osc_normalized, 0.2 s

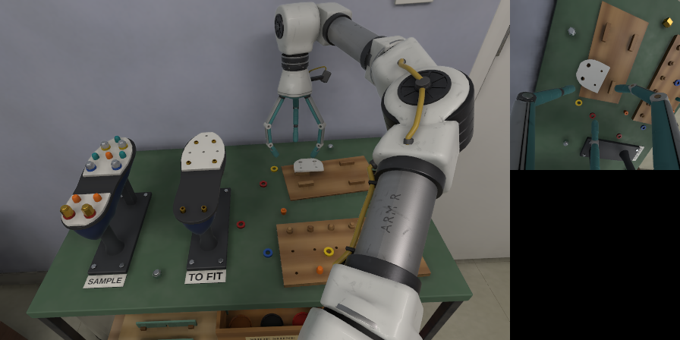R 717 -258 87, -16 0 -99, -98 15 16, 90, tips 0 -52 199, 45 26 200, -44 26 200. Base. Camera 87 -177 590, 74 3 -67, -2 -100 -6

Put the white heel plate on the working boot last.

[0.019, -0.048, -0.054, -0.036, 0.010, -0.223, -0.04, 0.000, 0.000, 0.000, 0.000, 0.000, 0.000, 0.000, 0.000, 0.000, 0.000, 0.000, 0.000]
